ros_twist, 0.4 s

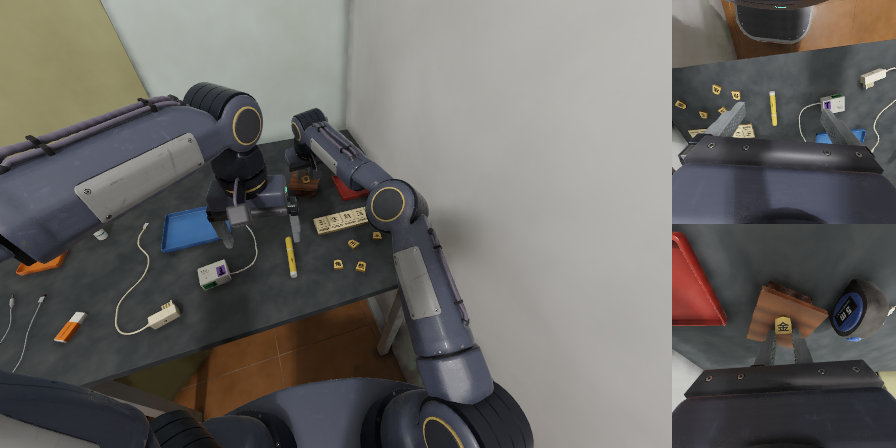R 737 10 64, 39 13 -91, -31 95 0, 23. L 367 87 209, 0 0 -100, 0 100 0, 110. Camera 51 -9 581, 66 -8 -74, -12 -99 0

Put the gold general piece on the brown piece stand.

right_twist: {linear: {x: -0.001, y: 0.000, z: 0.003}, angular: {x: 0.00, y: 0.00, z: 0.00}}
right_gripper: {position: 0.038}
left_twist: {linear: {x: 0.000, y: 0.000, z: 0.000}, angular: {x: 0.00, y: 0.00, z: 0.00}}
left_gripper: {position: 0.110}
